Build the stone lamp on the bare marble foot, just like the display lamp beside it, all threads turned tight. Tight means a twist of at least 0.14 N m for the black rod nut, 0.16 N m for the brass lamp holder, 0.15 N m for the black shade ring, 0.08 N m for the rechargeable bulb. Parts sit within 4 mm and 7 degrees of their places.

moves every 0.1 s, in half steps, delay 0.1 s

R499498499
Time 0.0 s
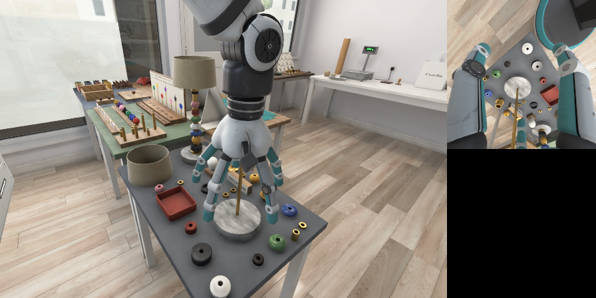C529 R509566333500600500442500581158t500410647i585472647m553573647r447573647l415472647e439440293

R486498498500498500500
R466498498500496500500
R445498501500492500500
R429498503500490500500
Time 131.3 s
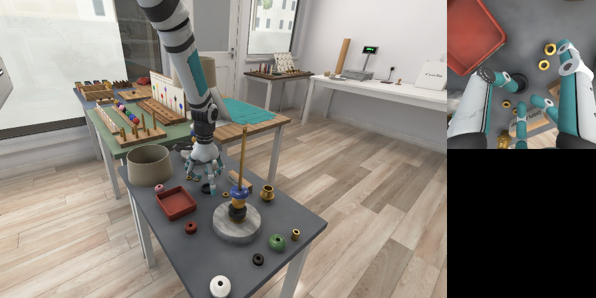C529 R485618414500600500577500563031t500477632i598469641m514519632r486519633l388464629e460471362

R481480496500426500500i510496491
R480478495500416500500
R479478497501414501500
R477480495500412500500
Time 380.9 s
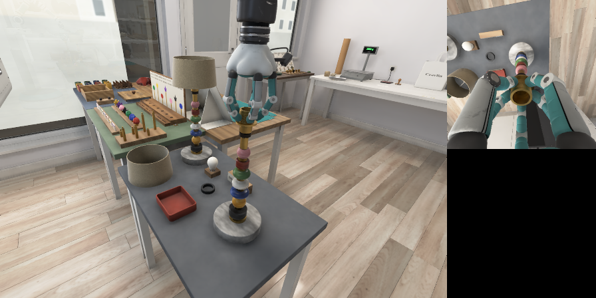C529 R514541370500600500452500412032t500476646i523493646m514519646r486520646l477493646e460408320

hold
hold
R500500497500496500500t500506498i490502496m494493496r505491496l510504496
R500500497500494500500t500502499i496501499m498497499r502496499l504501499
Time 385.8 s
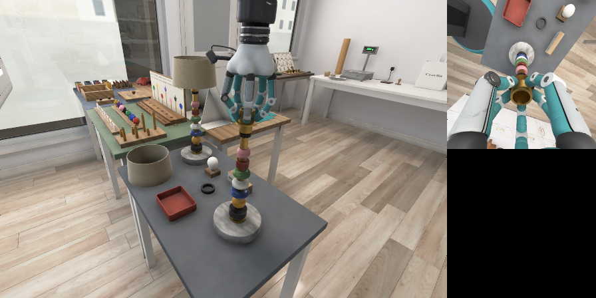C529 R514541370500600500599500515032t500475646i523492646m515518647r487519646l478493646e460408320

R500498497500530500500
R500498497501530499500
R500496497501528499500
R500496497500520500500
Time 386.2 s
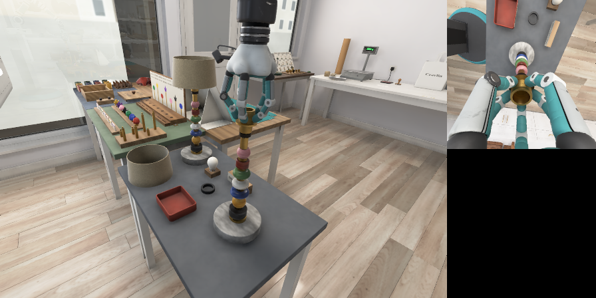C529 R514541370500600500600500491031t500475646i523492646m515518647r487519646l477493646e460408320

R500498497500514500500
R500498497500510500500m488489492l515501493
R500496497500510500500
R500498497500510500500
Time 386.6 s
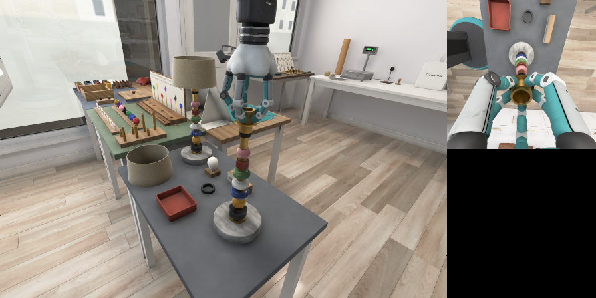C529 R514541370500600500598500479031t500475646i522491646m515518647r487519646l477494646e460408320

R500498497500510500500i488507493m487489492r508487493
R500496497501512501500
R500496497501512501500
R500498497501510499500
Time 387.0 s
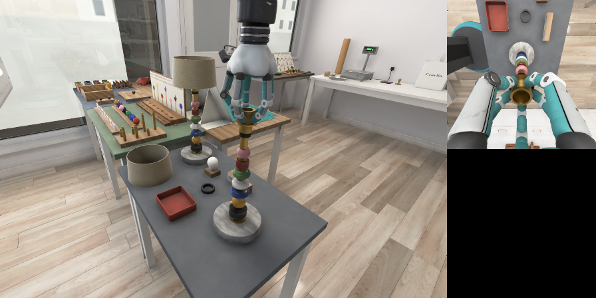C529 R514541370500600500596500471031t500475646i522491646m515518647r487519646l477494646e460408320

R500498497501510499500i488508493m487490492r507487493l515500493
R500496497500512500500
R500496497500514500500
R500498497500520500500
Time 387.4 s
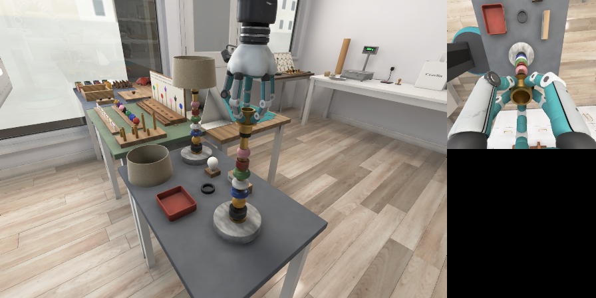C529 R514541370500600500593500464031t500475646i522491646m515518647r487519646l477493646e460408320

R500496497500526500500t500511495i488509493m486490492l516499493
R500496497500522500500
R500498497500516500500
R500496497500512500500
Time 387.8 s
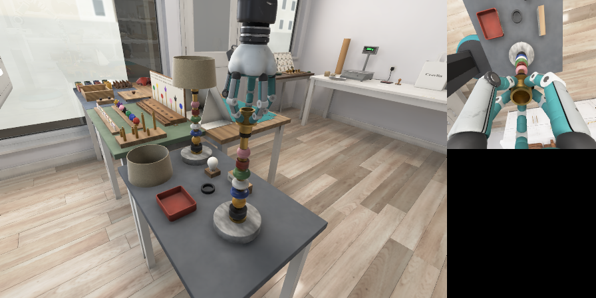C529 R514541370500600500587500451031t500475646i522491646m515518647r487519646l477493646e460408320

R500498497500498500500
hold
hold
hold
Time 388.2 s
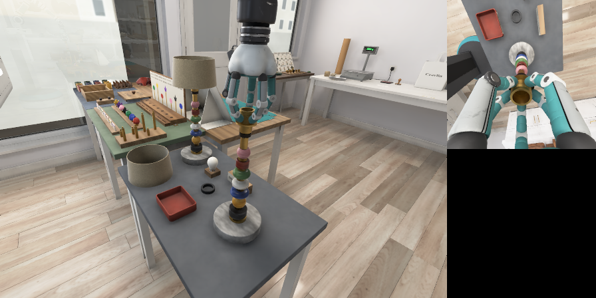C529 R514541370500600499587500450031t500475646i522492646m514518647r487519646l477493646e460408320

Ri489509494m486491493r507487493l516498493
Rt500508496i491506495m490492495r505490495l512500495
Rt500503499i497502499m496497499r502497499l504500499
Rt500499500i501500500m501500500r500501500l499500500
hold
Rm500501499r500500499
Rt500499500i501500500r499500500l500499500
Rt500497500i503499500m501503500r498502500l498499500
Rt500496500i504499500m502504500r497503500l496498500
Ri502499500m502503500r498503500
Rt500499500i502500500m502503500r498503500
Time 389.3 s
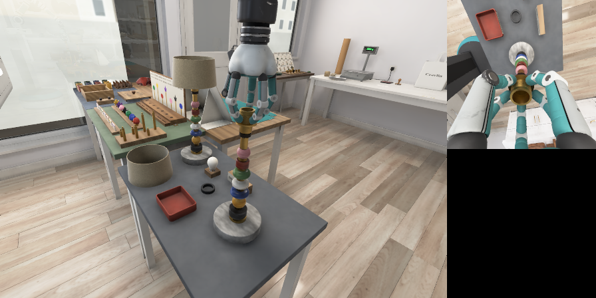C529 R514541370500600499586500450041t500470647i527490646m517522647r484522647l473492646e460408320

Rm501502500
hold
Ri501500500
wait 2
R498474496t500497500i504499500m501503500r498503500l497499500
R496450499t500493500i507498500m504506500r496505500l493498500
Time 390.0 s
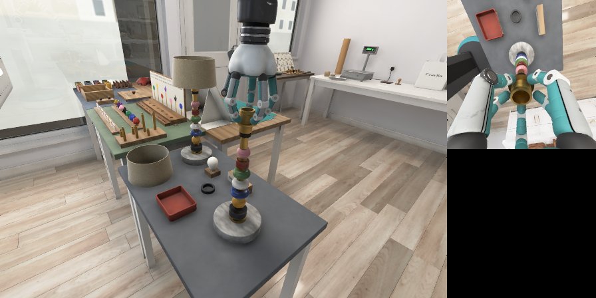C529 R514541370500600499586500450045t500470647i529490646m518524647r482525647l471491647e459407319

R483436509500492500500t500490500i510497500m505508500r494508500l490497500
R465436522500482500500t500489500i511497500m506509500r494509500l489496500
R441446540500468500500t500489500i511497500m507509500r493509500l489496500
R418462555500456500500t500489500i511496500m507510500r493509500l489496500
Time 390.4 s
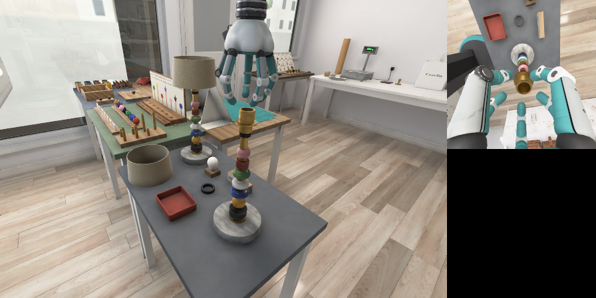C529 R511529373500600500589500455063t500460647i538488646m523532647r477532647l462488647e454403316

R409484563501452501500t500489500i511496500m507510500r493510500l489496500
R409504563501452501500t500489500i511496500m507510500r493510500l489496500
R416530558500454500500t500489500i511496500m507509500r493510500l489496500
R420554554500458500500t500489500i511496500m507509500r493509500l489497500
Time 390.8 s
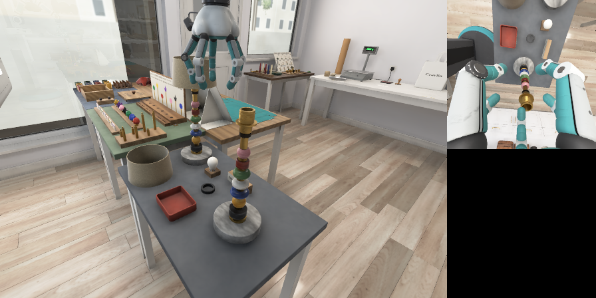C529 R492525386500600500599500489092t500446647i551483646m531543647r468543647l449483647e445401319

R425570551501460501500t500489500i511497500m507509500r493509500l489497500
R428574548501462501500t500489500i511497500m507510500r493509500l489497500
R429574546501464501500t500489500i511497500m507510500r493510500l489496500
R429574546501464501500t500489500i511496500m507509500r493510500l489496500
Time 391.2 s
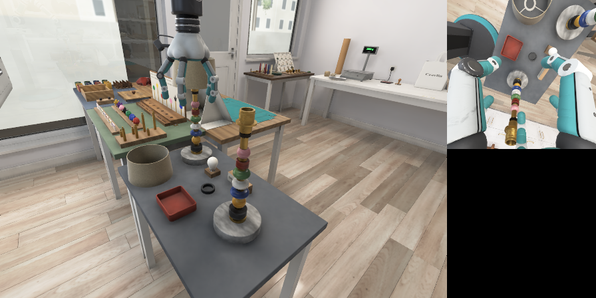C529 R473542400500600499597500523123t500430647i566479647m541556647r459556647l434479647e442410334

R431576548501464501500t500489500i511496500m507509500r493509500l489496500
R429576546501464501500t500490500i511496500m507509500r494509500l489496500
R428574548503464500500t500489499i511497499m506509499r494509499l489497499
R428574548503466500500i507498500
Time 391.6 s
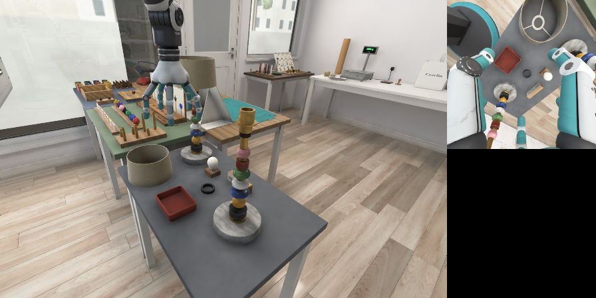C529 R460557409500600499589501546149t500417647i578474647m549567647r451567647l422474647e440418345

R429574546501466501500t500496500
R431574548501466501500m501501500r499501500
R431574548501466501500
R431574545501468501500
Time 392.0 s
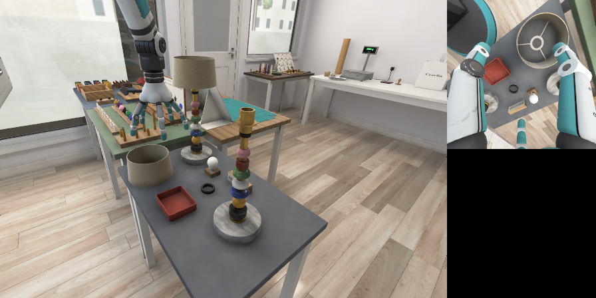C529 R444574421500600499574500567158t500409647i586472647m553572646r447573646l415473646e433431357

R435570543503470500500
R442562539503474500500
R457544528501480501500
R471528517501488501500
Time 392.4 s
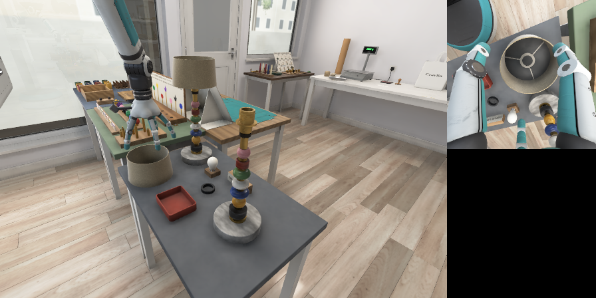C529 R430589431500600500557500582158t500410647i585472647m553573646r447573646l415473646e426447366

R486512506503494500500
hold
R500496497500500500500
hold
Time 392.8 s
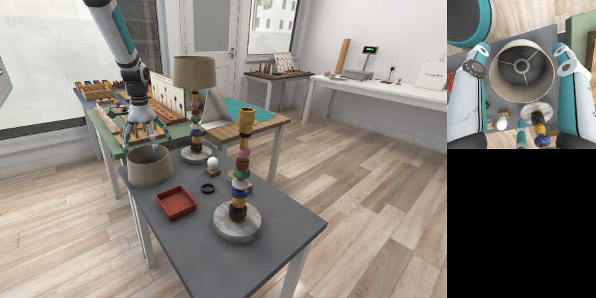C529 R426594433500600500551500586158t500410647i585472647m553573647r447573646l415473646e424452368

hold
R501524499
R501550501
R501564501
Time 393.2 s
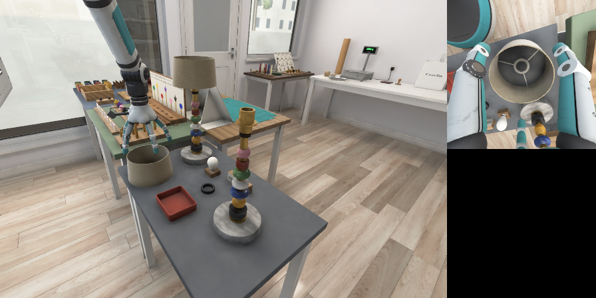C529 R426595434500600500552500586158t500410647i585472647m553573647r447573646l415473646e424454368

R501562499
R500548497
R500530497
R500514497
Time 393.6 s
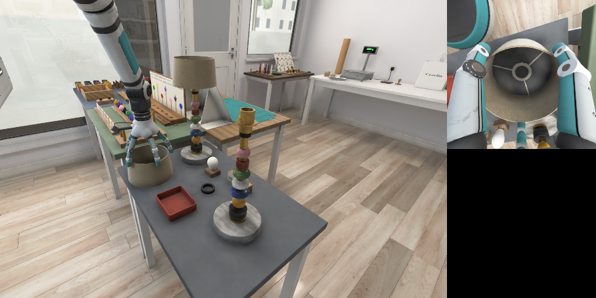C529 R427609434500600499552500586158t500410647i585472647m553573647r447573646l415473646e424465371

hold
hold
Rm499498500r502498500l503501500
Rm497496500r503495500l506502500
Rm497496500r503495500l501500500
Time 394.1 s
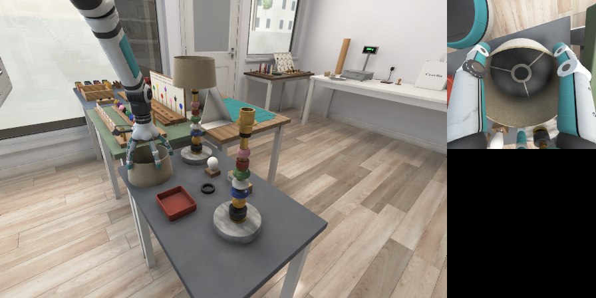C529 R427611434500600500552500586158t500409647i586472647m552571646r448571646l416473646e424467371

Rt500504501i496501502m498498502r502497502l504501502
Rt500507502i490503503m495495503r504494503l509503504
Ri491503503m495494503r505494503
Rm495493503r505493503l510503503
Rr506493503l509503503
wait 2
R500484497
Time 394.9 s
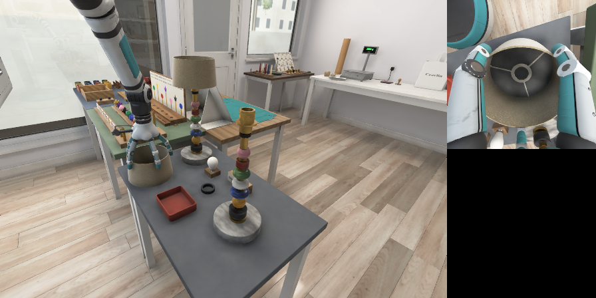C529 R427611434500600500552500586158t500412647i584473647m552571647r449571647l417473646e424467371

R501464496500502500500
R507438493
R518420484500504500500
R537406472500508500500
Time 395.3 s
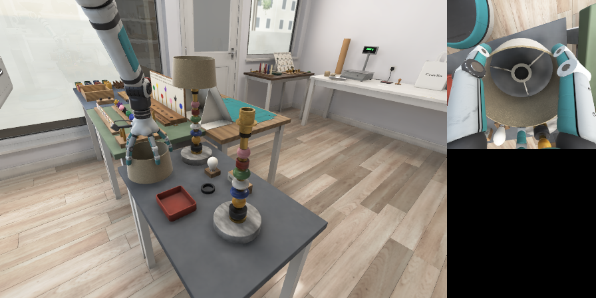C529 R427604433500600500552500585158t500412647i584473647m552571647r449571647l417473647e424460370

R554402460500512500500
R559400454500512500500
R561400453500512500500
R561400453499514499500
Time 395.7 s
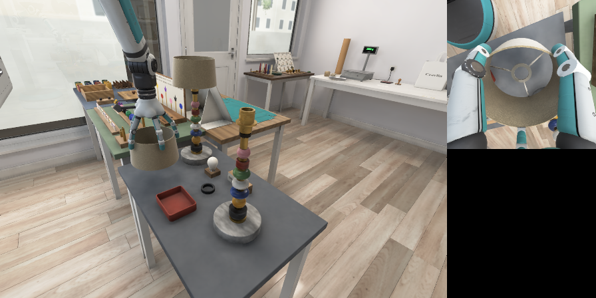C529 R438583426500600501559500581158t500412647i584473647m552571647r449571647l417473647e430440363

R559402454497514500500
R559402454497514500500
R562400454499514499500
R561400455500516500500
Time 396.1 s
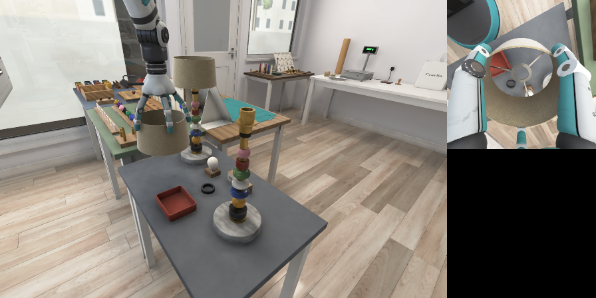C529 R451562416500600500567500575158t500412647i584473647m552571647r449571647l417473647e436423350

R559400454500516500500
R561402453499516499500
R561402453499516499500
R559400454500516500500
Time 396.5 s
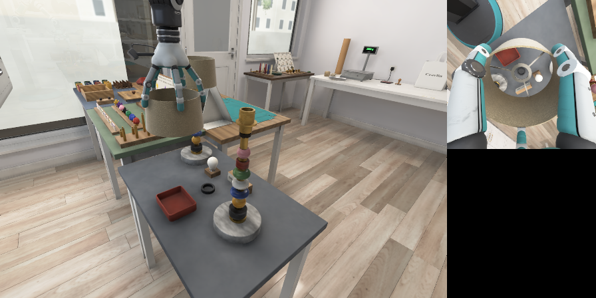C529 R464541407500600500575500566158t500412647i584473647m552571647r449571647l417473647e439409335

R559400454499516501500
R562402454497516500500
R565406454499518499500
R572416446499520499500r505493503l508504503
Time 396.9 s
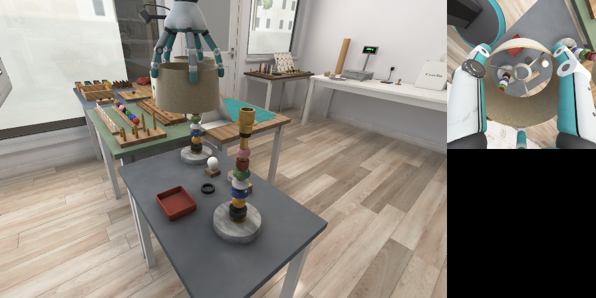C529 R479517396500600500584500555158t500412647i584473647m552571647r449571647l417473647e439399318

R580432438500522500500
R588458432500526500500
R592482430499526499500
R590508433499524499500i494503503
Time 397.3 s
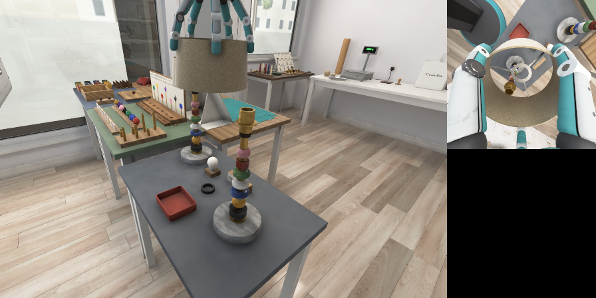C529 R495505384499600500591500541158t500412647i584473647m552571647r449571647l417473647e441397311

R580524441500522500500
R558528455500518500500
R536520470500510497500
R516510482500504497500
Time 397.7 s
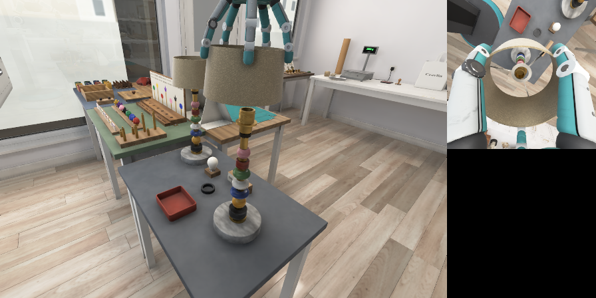C529 R512509372499600500597501526158t500412647i585473647m552571647r449571647l417474647e448398310

hold
hold
hold
R498512496
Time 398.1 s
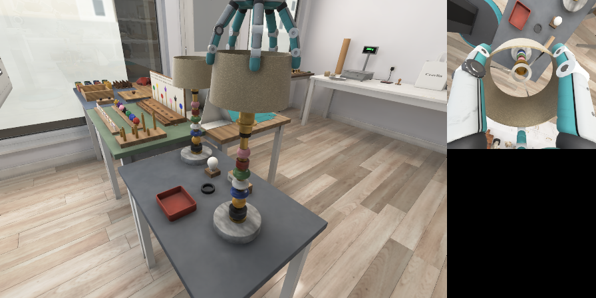C529 R514511370500600500597500524158t500412647i585473647m552571647r449571647l417473647e449399310

R500524494
R500526494
R500518497
R498514496
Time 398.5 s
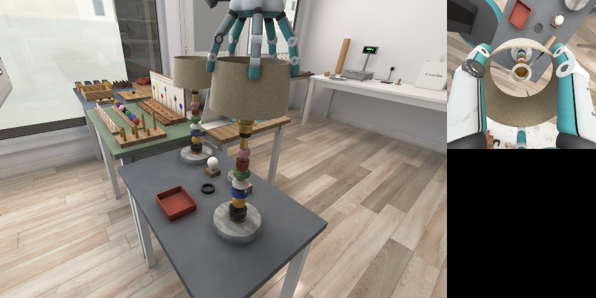C529 R514515370500600500597500524158t500412647i585473647m552571647r449571647l417474647e450400311

R498510496
R500506497
hold
hold
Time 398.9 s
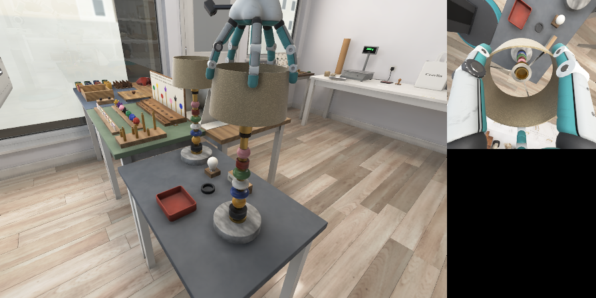C529 R514518370500600500597500524158t500412647i585473647m552571647r449571647l417474647e451400312

hold
R498512496
R498526496
R500526497
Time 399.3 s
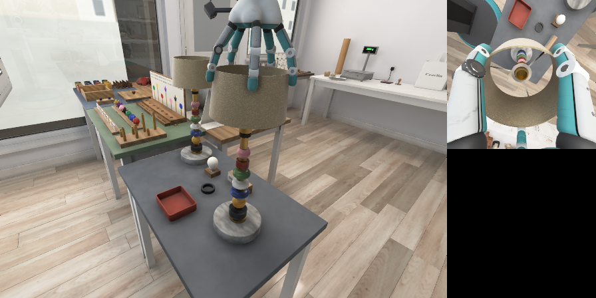C529 R514521370500600500597500524158t500412647i585473647m552571647r449571647l417473647e452401313

R500516497
R500506497
hold
hold
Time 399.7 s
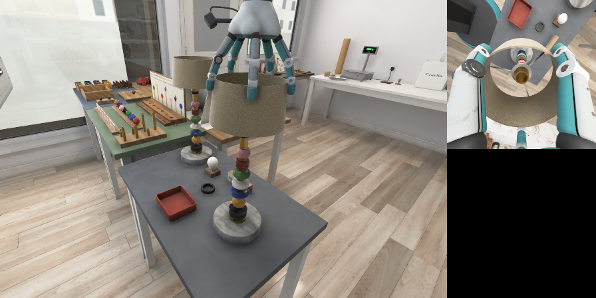C529 R514524370500600500597500524158t500412647i585473647m552571647r449571647l417473647e453402313

Rt500495498i503499499m502503499r498503499l496499499
Ri504499498
Rt500495497m502503498r498503498l496499498
R498498496t500496498m502503498r498503498l496499498
Rt500498499i503499498m502503498r498503498l496498498
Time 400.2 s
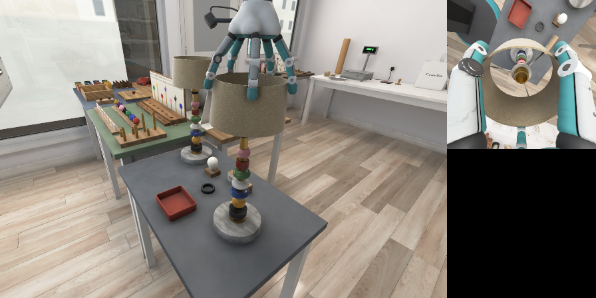C529 R514523370500600500597500524158t500406644i588472646m554574645r446574645l412472645e453402313

Rl498499499
Rt500499499l498499499
Ri502499499
Rt500499500
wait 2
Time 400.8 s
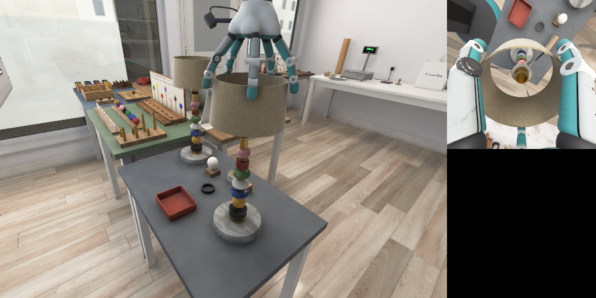C529 R514524370500600500597500524158t500404643i591471644m555576644r445576644l409471644e453402313

R500482497m501502500r498502500l499499500
R500464497m501502500
R498450496m501501500r499501500
R498446496
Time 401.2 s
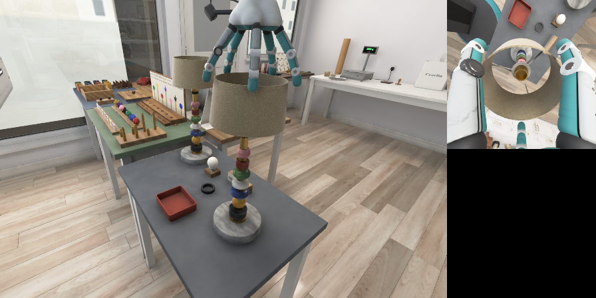C529 R514519370500600500597500524158t500404644i591470644m557578644r443578644l408470643e452401312

R498454496
R500468497
R500482497
hold
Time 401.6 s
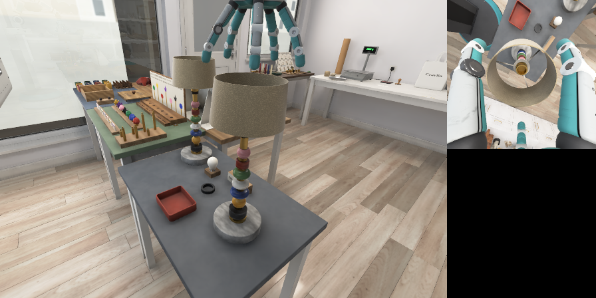C529 R514510370500600500597500524158t500404644i591470644m557578644r443578644l408470644e448398309

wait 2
R500498497
R497498500500496500500t500508503i493502503m495494503r505494503l508503503
R488498519500480500500t500511503i489503503m493491503r507491503l511504503
R475500542500460500500t500513502i487504502m492489502r508489502l513504502
R461500568500438500500t500511501i488504501m493490501r507490501l512504501
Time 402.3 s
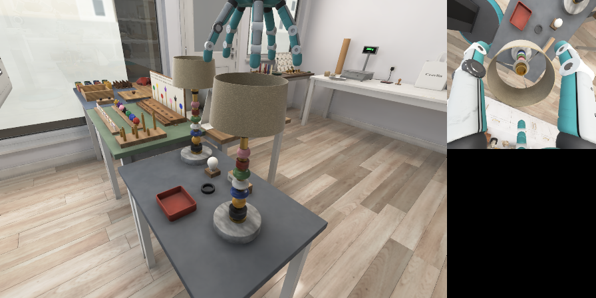C529 R513510372500600500595500530158t500411646i586472646m553573646r447573646l414472646e448399310

R451500588500420500500t500508500i490504500m494491500r506491500l511503500
R443500597500410500500t500505500i490503500m494492500r506492500l510503500
R440502600501406501500t500505500i490503500m494492500r506492500l510503500
R441506601501406501500t500505500i489503500m494492500r506491500l510504500
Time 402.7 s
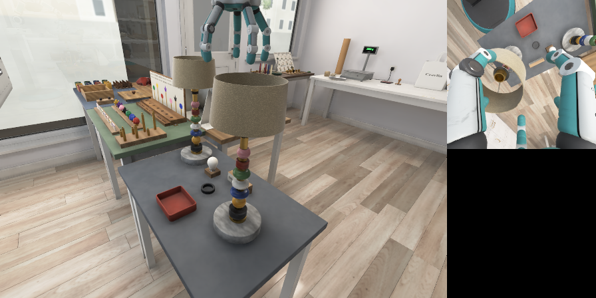C529 R503510390500600499564500577135t500423647i571477647m544560647r456561647l429477647e447402318

R444514598501408501500t500507500i489504500m494492500r506491500l511504500
R447532590501412501500t500508500i489504500m494492500r506491500l511504500
R452552578503418500500t500509500i489504500m494491500r507491500l511503500
R464576556503430500500t500509500i489503500m494491500r507491500l511503500
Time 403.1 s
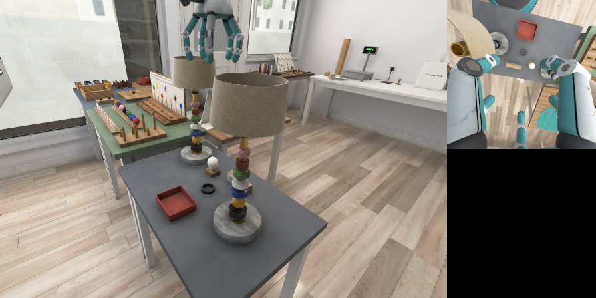C529 R491515412500600499500501600113t500431647i558481647m537551647r463550647l442481647e446409331

R476596532503444500500t500509500i489503500m493491500r507491500l511503500
R488610510503462500500t500509500i489503500m493491500r507491500l511504500
R497614494500476500500t500508500i489504500m493491500r507491500l511504500
R504616484500484500500t500509500i495502500r503495500l505502500
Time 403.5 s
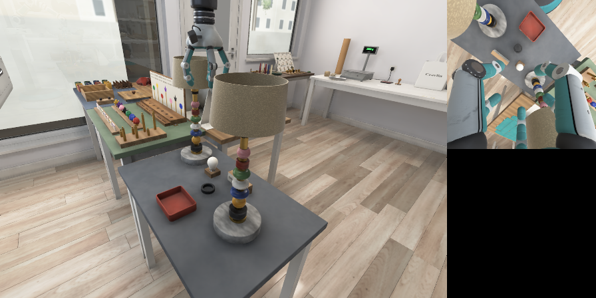C529 R485535421500600500458500591088t500442647i545485647m529540647r471539647l455485647e448418342

R505618480503486500500t500510500i495502500m496495500r503495500l505501500
R503616479503488500500t500511500m497496500r502497500l503501500
R503616479501488499500t500502499m499498499r502498499l502500499
R506616479501488499500t500509497i487504496m491488495r509488495l513504496
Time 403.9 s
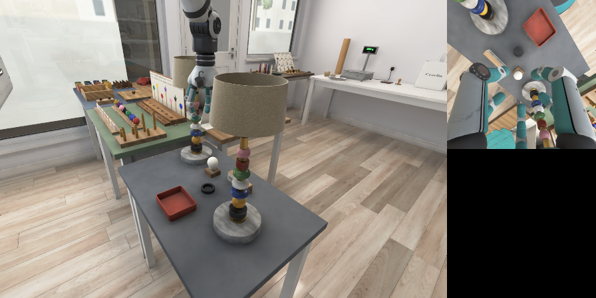C529 R486564418500600500446500584067t500456647i538488647m523533647r476533647l462488647e454433352

R506616479500488500500t500503500i499500500m500499500r501499500l501500500
R505616480500488500500t500504501
R505614480501488499500t500503499i498501499m499498499r501498499l503501499
R504608481501490499500t500501500i503499501m501502501r498502501l497499501
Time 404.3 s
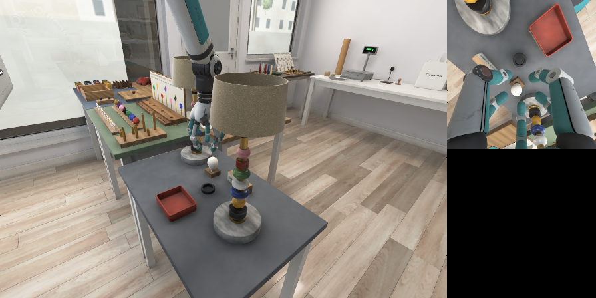C529 R487587414500600499440500580059t500460647i534489646m521529646r479529646l466489646e458446357

R502596483501492499500
R502572486503492500500i504499501m502504501
R502546489r499502500
R503520494500498500500m501501500
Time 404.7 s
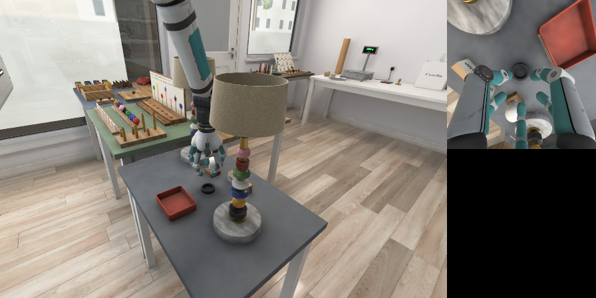C529 R488609411500600500434500575060t500461646i536488647m522531647r477530647l464488647e461461360

R500504497
hold
hold
R500518497
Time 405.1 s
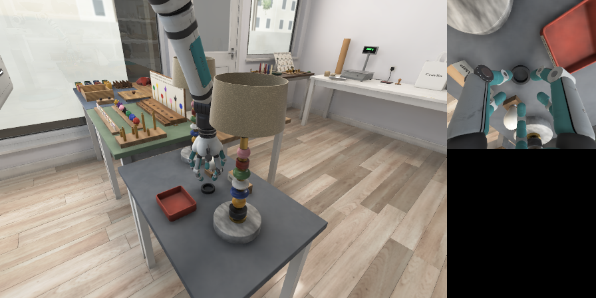C529 R488612411500600500433500574062t500461646i537488647m523532647r477531646l463488647e461464361

R501540499
R501556499
R500558500
R500548497
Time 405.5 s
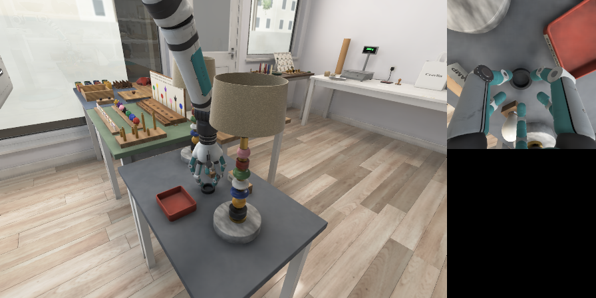C529 R488619411500600499433500574062t500461646i537488647m523532647r477531646l463488647e462471361

R500532497
R500522497
R499518499
R499508499
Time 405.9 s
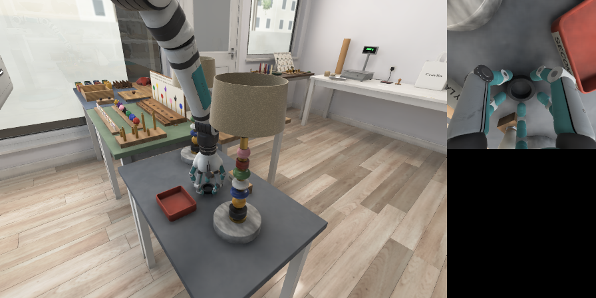C529 R488629411500600499433500575062t500461646i537488647m523532647r477531646l463488647e462481362

hold
Rl499501500
R500502497
Ri501500500
Rt500501500i498500500m498499500r501499500l501501500
Rt500505500i495501500m497497500r502496500l504502500
hold
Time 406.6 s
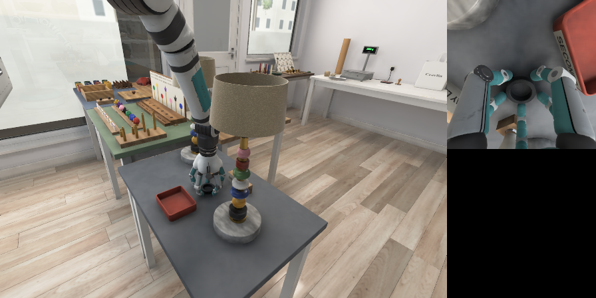C529 R488629411500600500433500574061t500461646i537488647m523531647r478531646l464488646e462481362

Rt500505500i495502500m497496500r502496500l504502500
Rt500505500i495502500m497496500r503497500l504501500
Rt500505500m497496500r503497500l504501500
Rt500499500i498501500m499499500r503497500l499500500
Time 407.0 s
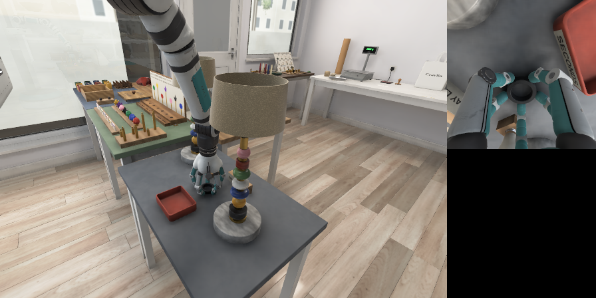C529 R488629411500600500433500575051t500467647i532489647m520528647r480527646l468490646e462481362

Rt500503499i496501499m497496499r502497499l504501499
Rt500506498i491503497m494492497r505493497l508503497
Rt500507497i490503496m494492496l509503496
Rr505493497
Rl508502497
Ri492503497
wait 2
R498486496
